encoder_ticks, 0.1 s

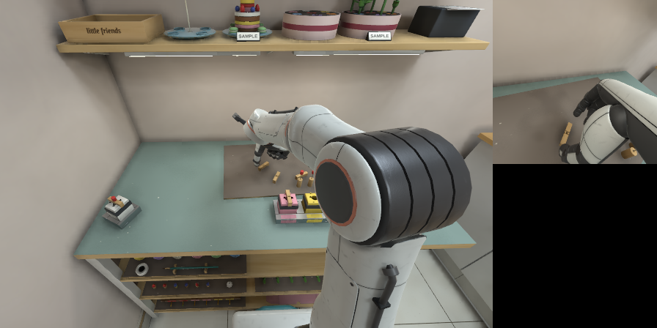R joints -11 10 108 -53 43 82, 690 55 72, 20 18 -96, 67 -74 0, 43, tips 21 22 177, 21 111 178, 9 62 105, -14 57 94, -30 55 84. Torso joints 326. Base. Camera 26 154 621, 75 -3 -66, -3 -100 0
1922,2165,3275,1441,2536,2977,43,21,22,177,21,111,178,9,62,105,-14,57,94,-30,55,84,326,0,0,2048

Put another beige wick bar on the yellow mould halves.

1919,2168,3278,1423,2529,3010,43,21,22,177,21,111,178,9,62,106,-14,57,94,-30,56,83,326,0,0,2048
